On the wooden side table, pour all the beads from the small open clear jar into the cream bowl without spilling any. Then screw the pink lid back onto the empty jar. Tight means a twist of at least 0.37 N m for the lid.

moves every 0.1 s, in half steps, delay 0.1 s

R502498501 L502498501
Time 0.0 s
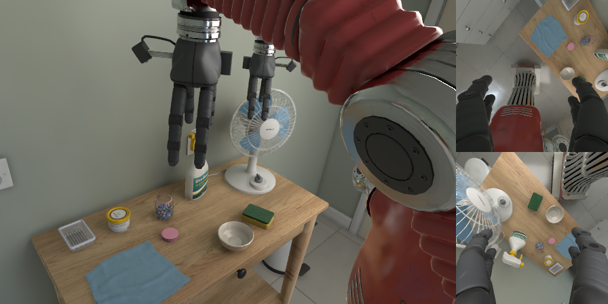C529 R532576467500600500497500400126t518426647i518574647m482574647r482426647e613527463 L496554364500600500503500600126t518574647i518426647m482426647r482574647e543516300

R495504497500496500500t500504500i500496500m500496500r500504500
R484512492500490500500t500507500i500493500m500493500r500507500
R463526485503478499500t500510500i500491500m500491500r500509500
R443540475504466497500t500510500i500490500m500490500r500510500
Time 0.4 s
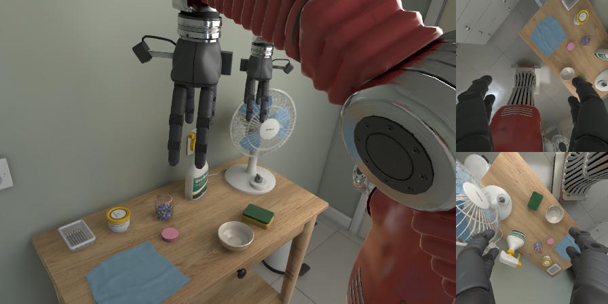C529 R529578466500600500502500400120t518432647i518568647m482568647r482432647e612527464 L496554364500600500503500600126t518574647i518426647m482426647r482574647e543516300

R430552469504460497500t500508500i500490500m500490500r500510500
R425558467503456499500t500506500i500490500m500490500r500510500
R424560464503454499500t500505500i500490500m500490500r500510500
R422560463504454497500t500506500i500496500m500496500r500504500 L503496499
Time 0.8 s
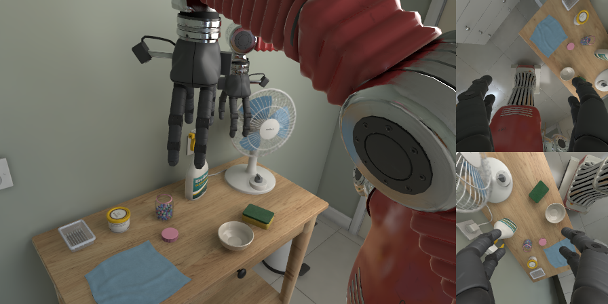C529 R514590459502600503532502405097t518443647i518555647m482555647r482445647e597528466 L496554364500600500503500600126t518574647i518426647m482426647r482574647e543516300

R420562464504454497500t500507500i500496500m500496500r500504500
R421564465503454499500t500503500i500490500m500490500r500510500
R426564469501452498500t500519499i500464495m500464495r500536495
R425566471501450498500t500498500i500501500m500501500r500499500
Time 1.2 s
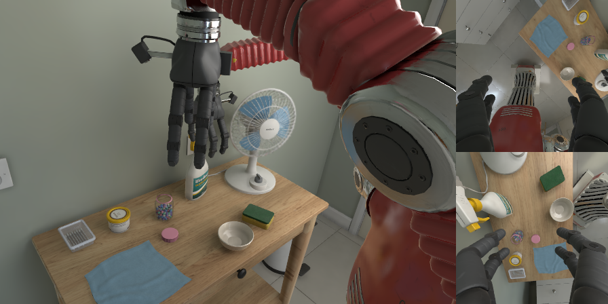C529 R497604452504600507563503422080t518450647i518545647m482545647r482455647e577529463 L496554364500600500503500600126t518574647i518426647m482426647r482574647e543516300

R425568476503448499500t500497500i500509500m500509500r500491500
R427572481503446499500t500495500e419540484
R432576490503442499500t500499499i500508499m500508499r500492499e428558497
R437578501503440499500e436560499
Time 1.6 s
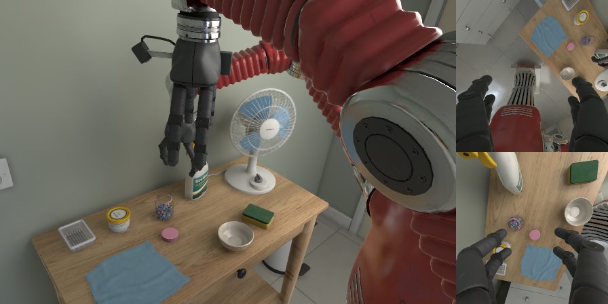C529 R481620447503599510588502452079t518452647i518546647m482546647r482454647e558535459 L496554364500600500503500600126t518574647i518426647m482426647r482574647e543516300

R446576516503440499500i500503500m500503500r500497500e448554498
R457574526504440500500t500499500e459550498
R470562530504450500500e472542502
R481540526503466499500
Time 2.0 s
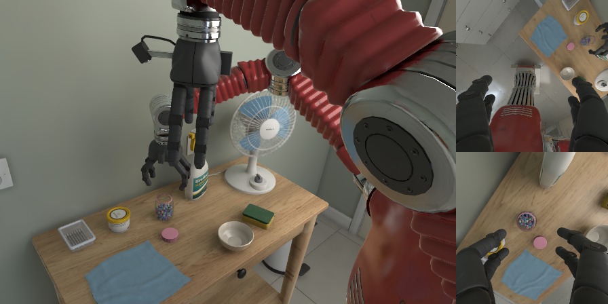C529 R471636450501599512599500490083t518451646i518550647m482550647r482450646e546548458 L496554364500600500503500600126t518574647i518426647m482426647r482574647e543516300

R491518518502480501500
R499504506
R502498501
hold
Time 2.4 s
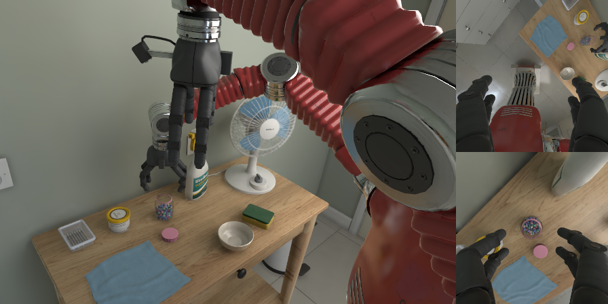C529 R468642454499599514600500507084t518450646i518550647m482550647r482450647e543552459 L496554364500600500503500600126t518574647i518426647m482426647r482574647e543516300

hold
hold
hold
hold
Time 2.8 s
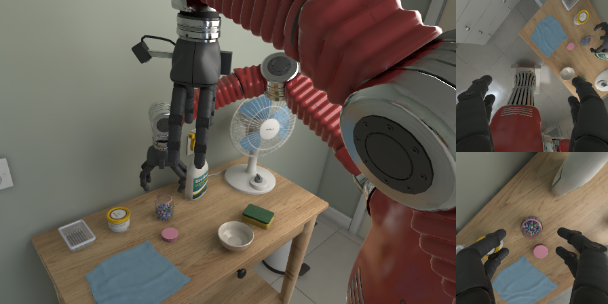C529 R468642454499599514600500506084t518450646i518550647m482550647r482450647e544552459 L496554364500600500503500600126t518574647i518426647m482426647r482574647e543516300

hold
R503494499
hold
hold
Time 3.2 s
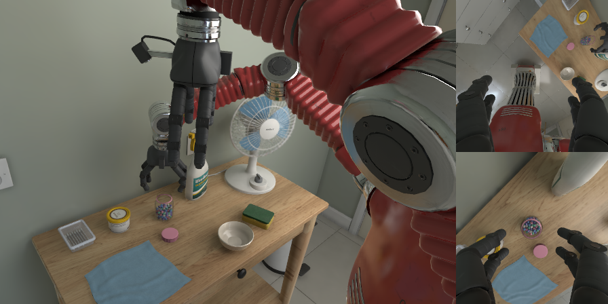C529 R468641454499599514600500506084t518450646i518550647m482550647r482450647e544551459 L496554364500600500503500600126t518574647i518426647m482426647r482574647e543516300

R502498501
R502506501
R502518501
R501536503
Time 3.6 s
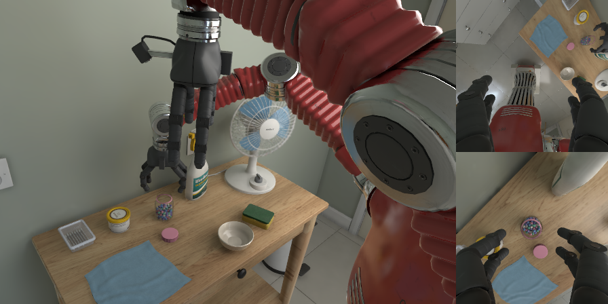C529 R468643454499599514600500506084t518450646i518550647m482550647r482450647e544552459 L496554364500600500503500600126t518574647i518426647m482426647r482574647e543516300

R499550506t500503500i500498500m500498500r500502500
R501554507t500506500i500495500m500495500r500505500
R502552505i500495500m500495500r500505500
R502548505i500495500m500495500r500505500
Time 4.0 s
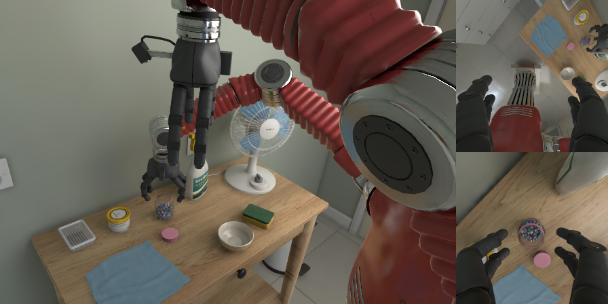C529 R468654455499599514600500506077t518454646i518547647m482547647r482453647e541556459 L496554364500600500503500600126t518574647i518426647m482426647r482574647e543516300

R502540505i500495500m500495500r500505500
R500528504i500496500m500496500r500504500
R501516503t500503500
R500506500t500508499i500489499m500489499r500511499
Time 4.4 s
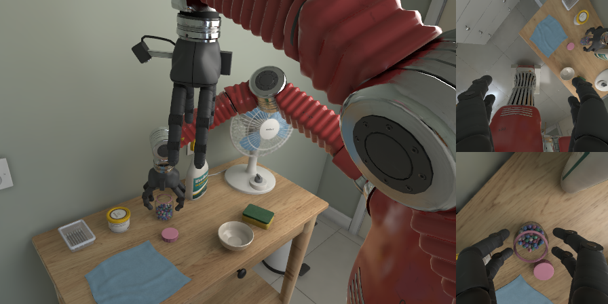C529 R468662456499599514600500506070t518456646i518542647m482542647r482458647e538561458 L496554364500600500503500600126t518574647i518426647m482426647r482574647e543516300

Rt500501500i500499500m500499500r500501500
Rt500500501
Rt500501500i500499500m500499500r500501500
Rt500505500i500495500m500495500r500505500
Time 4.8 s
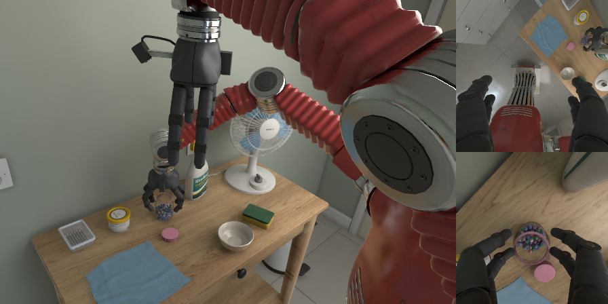C529 R468663456499599514600500506064t518459647i518539646m482539646r482461646e538561458 L496554364500600500503500600126t518574647i518426647m482426647r482574647e543516300

Rt500505500
Rt500505500i500495500m500495500r500505500
Rt500505500i500495500m500495500r500505500
Rt500505500i500495500m500495500r500505500
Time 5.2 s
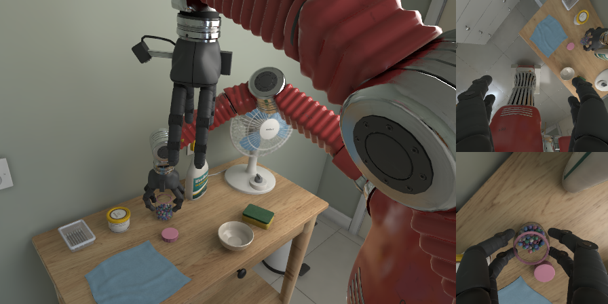C529 R468663456499599514600500506052t518466647i518533646m482533646r482467646e538561458 L496554364500600500503500600126t518574647i518426647m482426647r482574647e543516300

Rt500505500i500495500m500495500r500505500
Rt500499500i500501500m500495500r500499500
Rt500506499i500491498m500492498r500508498
Rt500517495i500475492m500477492r500525492
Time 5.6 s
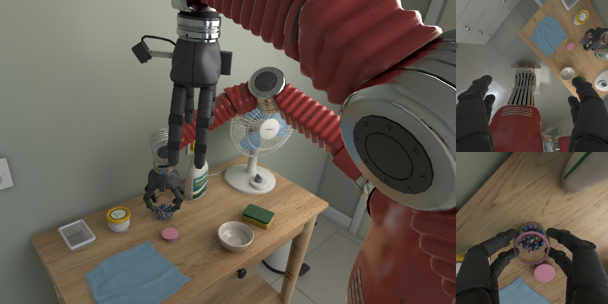C529 R468663456499599514600500506048t518467647i518532647m482530647r482468647e538561458 L496554364500600500503500600126t518574647i518426647m482426647r482574647e543516300

Rt500528490i500462485m500464485r500538484
Rt500529489i500461483m500462483r500540483
Rm500462483
hold
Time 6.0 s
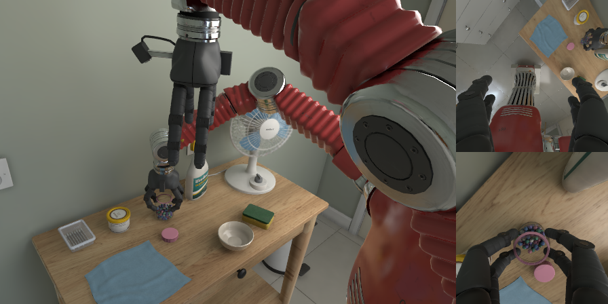C529 R468663456499599514600500506042t519471646i518529646m482528646r482472646e538561458 L496554364500600500503500600126t518574647i518426647m482426647r482574647e543516300

hold
R504488497
R506480492
R514470480500502500500e510482502
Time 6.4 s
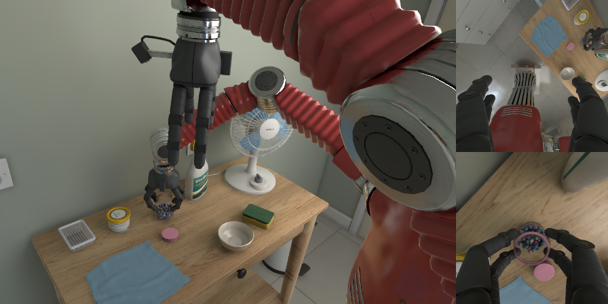C529 R468662456499599514600500506042t519471646i518529646m482528646r482472646e538561458 L496554364500600500503500600126t518574647i518426647m482426647r482574647e543516300

R523464465500506500500e513474502
R536464448500508500500e517468501
R546468440501510498500
R556476438501512498500
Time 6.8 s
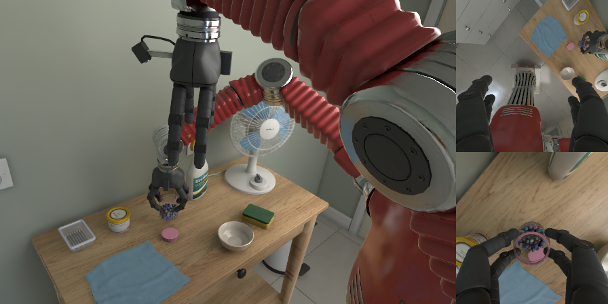C529 R474655447500599514600500502042t519471646i518529646m482528646r482472646e541555459 L496554364500600500503500600126t518574647i518426647m482426647r482574647e543516300

R559484437500510500500
R559496437500510500500e514492509
R554508437498510499500e506506510
R541522446498508499500e491508496
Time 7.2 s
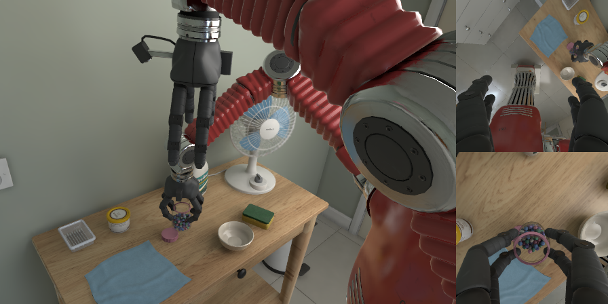C529 R485653435501599515600500495042t519471646i518529646m482528646r482472646e545549459 L496554364500600500504500600126t518574647i518426647m482426647r482574647e543516300

R531530453500506500500e482506487
R516530470500504500500
R509526486
R504518497
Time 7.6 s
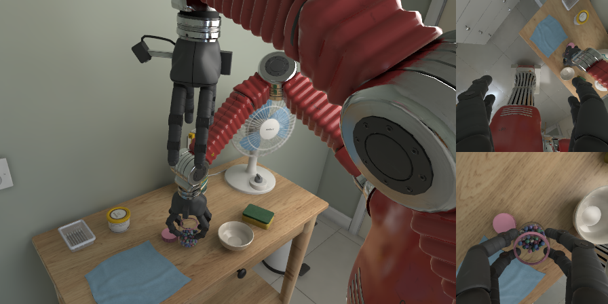C529 R491660425501599514599500490042t519471646i518529646m482528646r482472646e542551457 L496554364500600500503500600126t518574647i518426647m482426647r482574647e543516300

R501510498
hold
hold
hold
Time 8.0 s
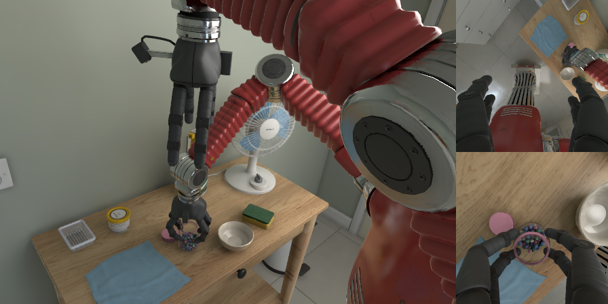C529 R491663425502599514599500490042t519471646i518529646m482528646r482472646e540552456 L496554364500600500503500600126t518574647i518426647m482426647r482574647e543516300

hold
hold
Rt499514496i500479494m500479494r500520494
Rt500501500i500499500m500499500r500501500
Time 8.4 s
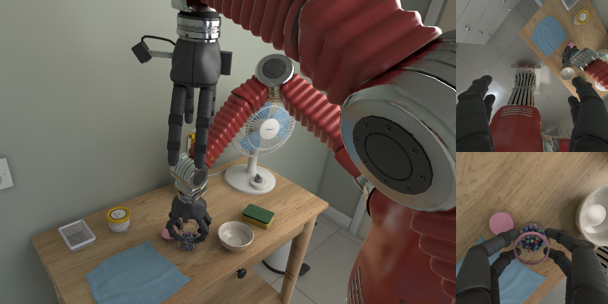C529 R491663425501599514599500490042t519471646i518529646m482528646r482472646e540552456 L496554364500600500503500600126t518574647i518426647m482426647r482574647e543516300

Rt500499500i500501500m500501500r500499500
hold
Rt500500499
Rt500499500i500500499m500500499r500500499
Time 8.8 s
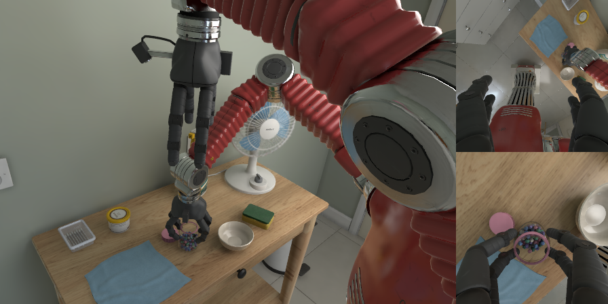C529 R491663425501599514599500490047t519468646i518531646m482530646r482469646e540552456 L496554364500600500503500600126t518574647i518426647m482426647r482574647e543516300

Rt500496500i500504500m500504500r500496500
Rt499491500i500509500m500510500r500491500
Rt499493501
R502498501t499497501i500504501m500505501r500495501
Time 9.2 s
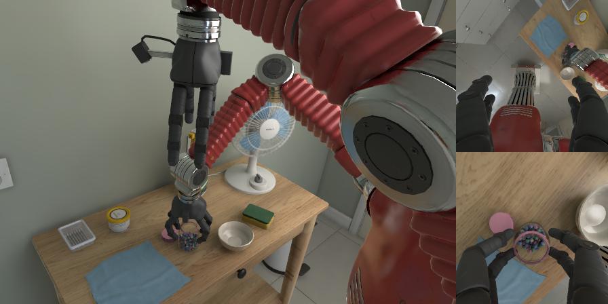C529 R491663425501599514599500490059t519462646i518537646m482536646r482464646e540552456 L496554364500600500503500600126t518574647i518426647m482426647r482574647e543516300

hold
Rt500501500
R503494499t500496500i500504500m500504500r500497500 L501504503504502502500t500496500i500504500m500504500r500496500
R501488498t500493500i500507500m500507500r500493500 L503516508512506503500t500493500i500507500m500507500r500493500
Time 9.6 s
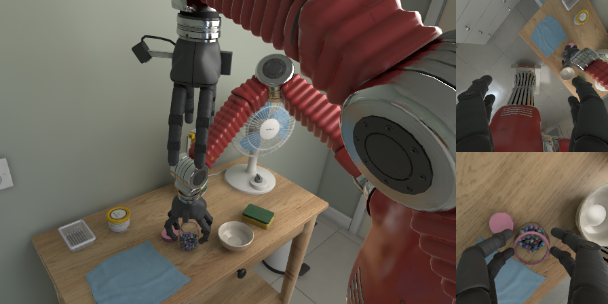C529 R491663425501599514599500490063t518461647i518539647m482539647r482460647e540552456 L496555364500600500504500600126t518574647i518426647m482426647r482574647e543516300

R502476496t500490500i500510500m500510500r500490500 L505534513522512504500t500491500i500509500m500509500r500491500
R501464494 L506556520535520506500t500490500i500510500m500510500r500490500
R501454494e516488508 L505576527545526508500t500491500i500510500m500510500r500490500
R502448496501496498500e522496519 L504588529547528509500t500493500i500510500m500510500r500490500e466520409
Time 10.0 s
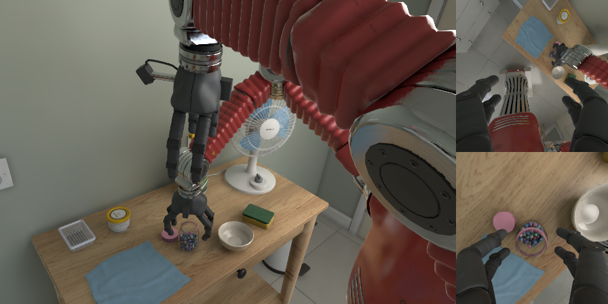C529 R491657424501599514599500490082t518451647i518549647m482549647r482451647e542550456 L496564368498598520515481597107t518562647i518438647m482438647r482562647e541515289

R504446502499490497500e526500524 L505596531546530511500t500495500i500510500m500510500r500490500
R506450507497480496500 L505594531544528514500t500495500i500504500m500504500r500496500
R506458510495470496500 L507596528541526515500t500494500i500504500m500504500r500496500
R507462514495462496500 L506600525539524516500t500492501i500518500m500518500r500482500
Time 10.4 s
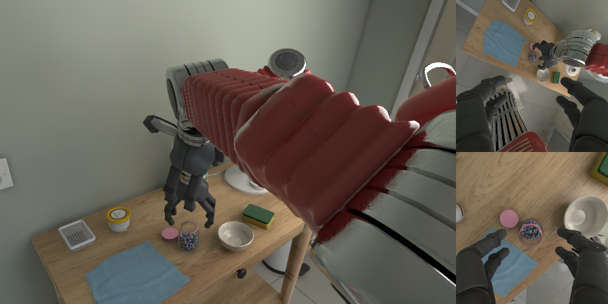C529 R492647425502599513600498501083t518450647i518550647m482550647r482450647e547549461 L497585376497586551537453580090t518554647i518448647m482448647r482552647e532522273

R506468516495458496500t500505500i500497500m500497500r500503500 L503598526535522519500t500503500i500501500m500501500r500499500
R502470514495454497500t500509500i500494500m500494500r500506500 L505600527533522520500t500502500i500497500m500497500r500502500
R496472509495452497500t500511500i500491500m500491500r500510500 L506602525534522523500t500499500i500499500m500499500r500501500
R492472503495452496500t500504500i500495500m500495500r500505500 L502598523533520524500t500497499i500497499m500497499r500503499
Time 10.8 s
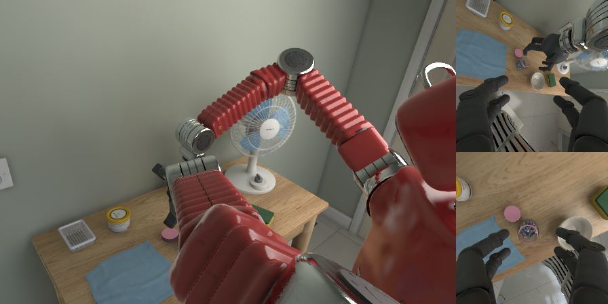C529 R492641428501600509594496533073t518457647i518546647m482546647r482454647e553549465 L498607382497570572556442559085t518553647i518452647m482452647r482548647e521537265

R487472498495452496500t500505499i500487499m500487499r500513499 L502602523531518528500
R483472494495452497500t500501500i500499500m500499500r500501500e496508503 L501598525527516531500
R479474488495452497500t500502500i500498500m500498500r500502500 L503596526526514534500i500499500m500499500e473556547
R475474482495452497500i500501500m500501500 L503598526526514539500e476558564
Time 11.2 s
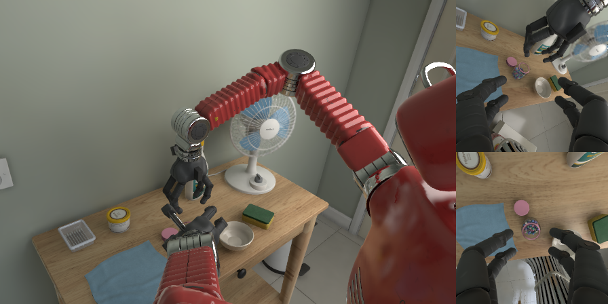C529 R489635427500600506576496565060t518462646i518538647m482538647r482463647e554550466 L498628388495551586575446537084t518550646i518450646m482450646r482550646e512553267

R470474475494452499500i500499500m500499500r500501500 L499596526525512545500e476572560
R465472470496452500500 L498592528523510551500e477602540
R467474467496456500500i500499500m500499500 L496582527519508553500e481622522
R468476465497462501500 L494566526515506556500e490614515
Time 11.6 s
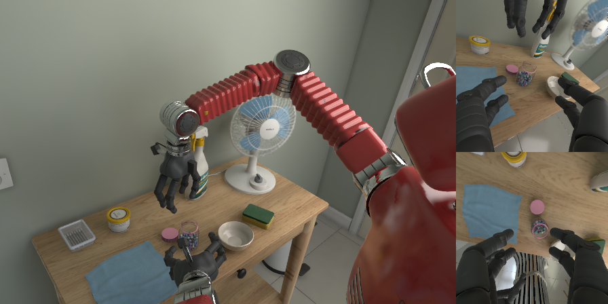C529 R482630421500600502549498587059t518463647i518538647m482538647r482463647e550550463 L498649394489533594593470521084t518550646i518450647m482450647r482550646e507570278

R477484474498472499500 L495550520511502547500e498594510
R484486483497480501500 L495528515506500534500e502568501
R493490488497488501500 L498514508501500521500e503544495
Le502518496
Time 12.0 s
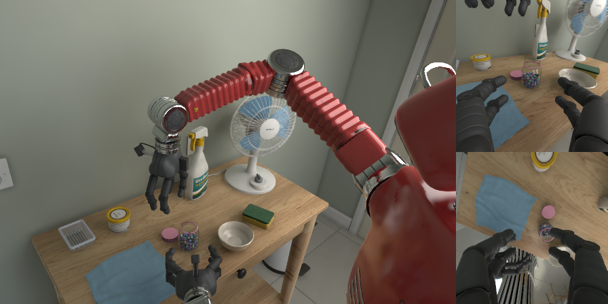C529 R477627416500600500531500595059t518463647i518537647m482537647r482463647e545549459 L496658398483522596598498518084t518550646i518450647m482450647r482550646e506590280

hold
hold
hold
hold
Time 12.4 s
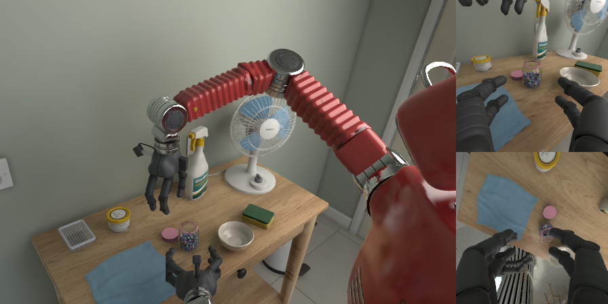C529 R477627415500600500530500595059t518463647i518537647m482537647r482463647e544549458 L496659398482522596598500518084t518550646i518450647m482450647r482550646e506593279

hold
hold
hold
hold
L503494499
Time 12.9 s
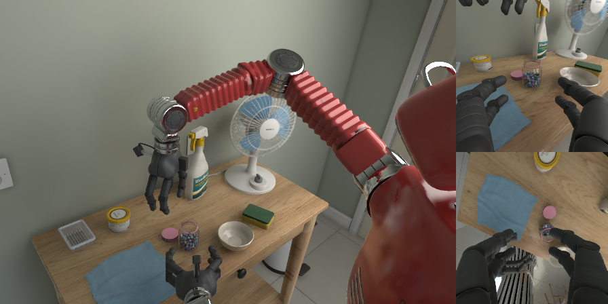C529 R477627416500600500530500595059t518463647i518537647m482537647r482463647e545549458 L496659398482522596598500518084t518550646i518450647m482450647r482550646e506592279

hold
L502496501502500501500
hold
hold
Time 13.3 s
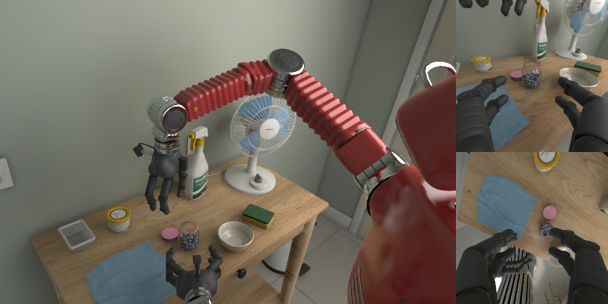C529 R477627416500600500530500595059t518463647i518537647m482537647r482463647e545549458 L496658398482521596598500518084t518550646i518450647m482450647r482550646e506592279

L499502511e501516503
L497510525e504534506
L494522546
L489526561t500498500i500502500m500502500r500498500
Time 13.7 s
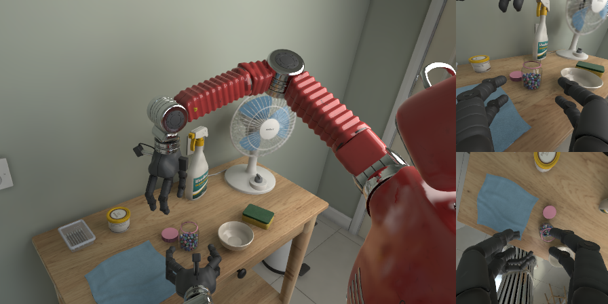C529 R477627416500600500530500595059t518463647i518537647m482537647r482463647e545549458 L495660402482521596598500518084t518550646i518450647m482450647r482550646e506596280

L489526570t500494500i500505500m500505500r500494500
L488522567i500505500m500505500
L491516562498500499500t500497500i500504500m500504500
L493508552t500503500i500501500m500501500r500499500e517528543
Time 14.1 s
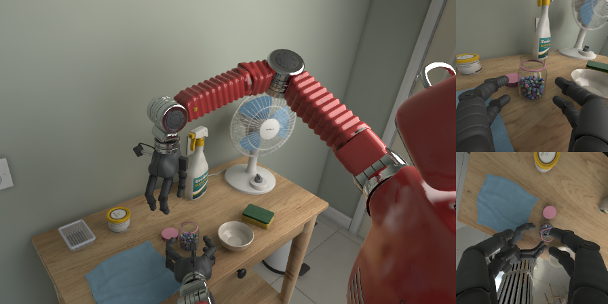C529 R477627416500600500530500595059t518463647i518537647m482537647r482463647e545549458 L493666415483521596598500518075t518545646i518454647m482454646r482546646e509605292

L495502539t500496500i500511499m500511499r500488499e513528528
L496500522t500500501i500501500m500501500r500499500e509522513
L498500510t500496500i500505500m500505500r500496500e506512507
Lt500501500i500496501m500496501r500505501e504504502
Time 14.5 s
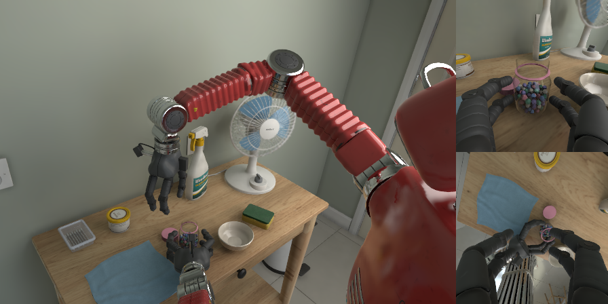C529 R477627416500600500530500595059t518463647i518537647m482537647r482463647e545549458 L492667424483522596598499518068t518544647i518459646m482459646r482540646e512611298

Li500497500m500497500
L503498499t500498500i500502500m500502500r500498500
Lt500495500i500505500m500505500r500495500
Lt500495500
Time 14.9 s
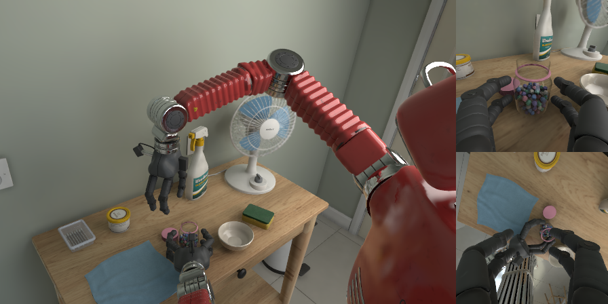C529 R477627416500600500530500595059t518463647i518537647m482537647r482463647e545549458 L491667424483522596598499518067t518542647i518459647m482459647r482541647e513611299

Lt500495500i500505500m500505500r500495500
Lt500495500i500505500m500505500r500495500
Lt500495500i500505500m500505500r500495500
Lt500499500i500505500m500499500r500499500
Lt500494499i500509499m500509499r500491499
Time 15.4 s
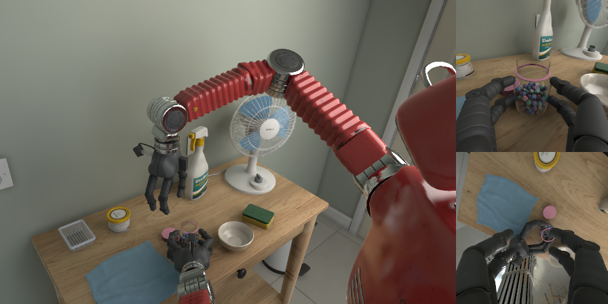C529 R477627416500600500530500595059t518463647i518537647m482537647r482463647e545549458 L492667424483522596598499518055t518536647i518465647m482463647r482536647e513611299

Lt500482496i500525493m500526493r500475493
Lt500472491i500538485m500540485r500461485
Lt500470490i500541483m500542483r500458483
Lr500459484
Lt500472491
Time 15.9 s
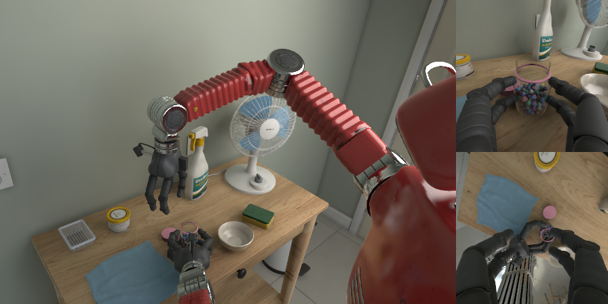C529 R477627416500600500530500595059t518463647i518537647m482537647r482463647e545549458 L492667424483522596598499518050t518533646i518467646m482466646r482534646e513611299

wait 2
L503488499
L507476499499498497500
L518456500500496491500
L534444498499494484500
